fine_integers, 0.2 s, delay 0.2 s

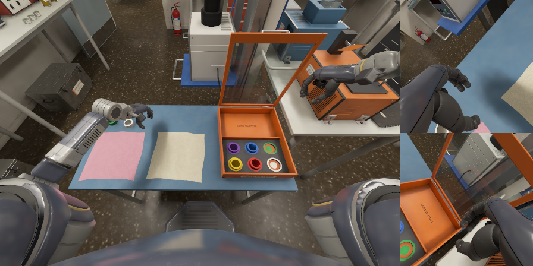R 477 -382 302, 0 0 -100, 89 46 0, 22, tips 15 28 124, 23 65 125, 6 65 125, -10 40 66, -21 39 59. L 538 269 75, 0 0 -100, -96 29 0, 54, tips 15 -13 124, 24 -81 125, 6 -82 126, -10 -40 66, -21 -39 59. Base. Head 0 58. Camera 102 0 665, 53 0 -85, 0 -100 0
47652,-38202,30162,16248,26844,-15,2225,1546,2793,12439,2322,6534,12508,629,6502,12496,-1011,4040,6574,-2112,3926,5931,53792,26877,7450,18639,-25260,-19,5368,1468,-1262,12448,2402,-8076,12523,641,-8183,12562,-980,-3995,6569,-2098,-3933,5932,0,0,0,7,10111

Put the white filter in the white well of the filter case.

47662,-38188,30160,16250,26848,-10,2215,1545,2747,12460,2325,6538,12507,627,6518,12503,-1015,4038,6578,-2155,3926,5941,56511,36413,6610,20483,-23828,52,5364,1479,-1313,12446,2404,-8057,12522,645,-8189,12563,-989,-4015,6509,-2068,-3937,5943,-17,20,1,5,10110
